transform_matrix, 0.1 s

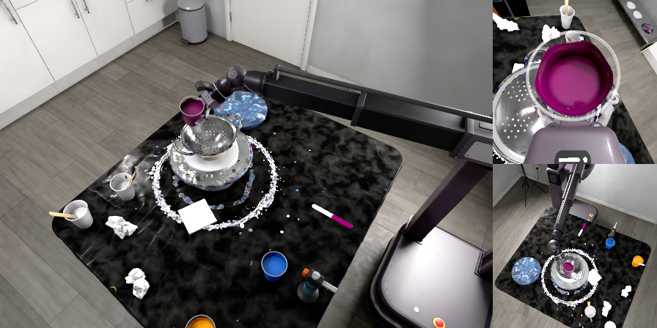R 411 -1055 299, 71 -43 -56, -36 -90 24, 60. Camera 960 -447 1058, -50 -35 -79, -58 82 0
matrix: 0.608 -0.357 0.709 0.411 -0.027 -0.902 -0.432 -1.055 0.793 0.244 -0.558 0.299; gripper: 0.060

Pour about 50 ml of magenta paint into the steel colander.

matrix: 0.657 -0.281 0.699 0.394 0.094 -0.890 -0.446 -1.058 0.748 0.359 -0.558 0.299; gripper: 0.059
